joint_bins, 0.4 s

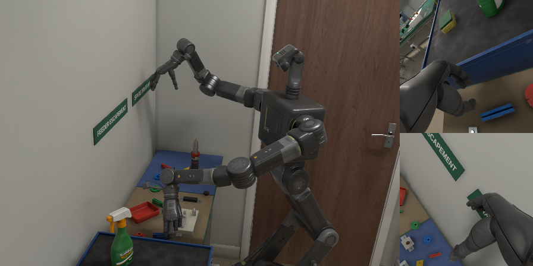R joints 89 57 -41 93 70 -106 25, 482 -370 514, 0 0 -100, 100 0 0, 96, tips 15 -12 123, 21 106 124, 4 106 125, -13 107 122, -28 104 102. L joints 67 7 -84 45 40 -95 123, 583 172 67, 0 0 -100, -16 -99 0, 30, tips 15 -24 124, 24 -69 126, 6 -69 125, -10 -40 66, -21 -39 59. Torso joints 372. Base. Camera 899 1495 1059, -29 -88 -38, -96 29 5

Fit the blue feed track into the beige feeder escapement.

128 128 128 128 128 128 128 255 128 128 128 128 128 128 128 128 128 128 128 128 128 128 128 124 114 126 123 115 145 134 79 128 128 128 128 128 128 128 128 128 128 128 128 128 128 128 128 128 128 128
